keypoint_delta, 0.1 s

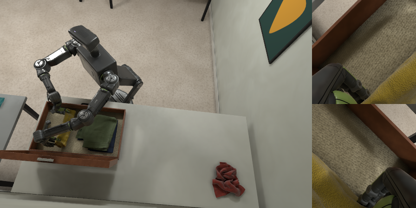R -568 1449 591, 52 85 -3, -85 52 -10, 8, tips 11 25 125, 21 47 125, 4 49 126, -12 47 121, -28 88 110. L -588 1446 369, 52 85 -4, 83 -52 -21, 7, tips 24 -27 125, 22 -50 126, 5 -46 125, -12 -47 122, -28 -49 109. Base. Camera 1516, 9 90 44, 99 -10 0

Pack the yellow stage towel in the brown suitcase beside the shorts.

R501497500491507499505498500t508540484i498482491m501489494r501497498l501501500 L500498500493504502504497499t495462484i497522489m500509495r500500500l500499500 B500500500
